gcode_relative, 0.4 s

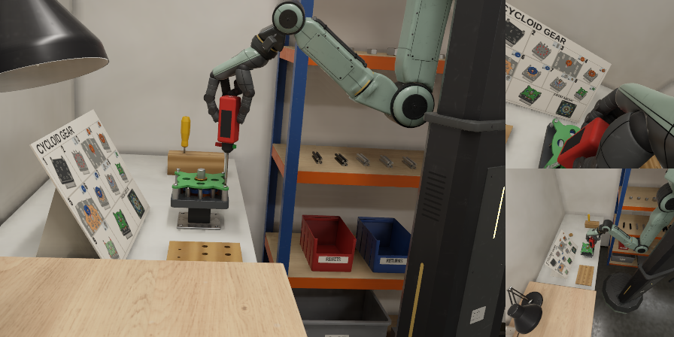R 306 357 293, -1 -1 -100, 77 64 -1, 36, tips 20 28 149, 31 82 150, 8 82 150, -13 52 68. Base. Camera -734 949 487, 81 -52 -26, -52 -85 7

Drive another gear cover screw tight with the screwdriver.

G91 G1 X-0.3 Y0.2 Z0.0 A0.0 B0.0 C0.0 S21.2
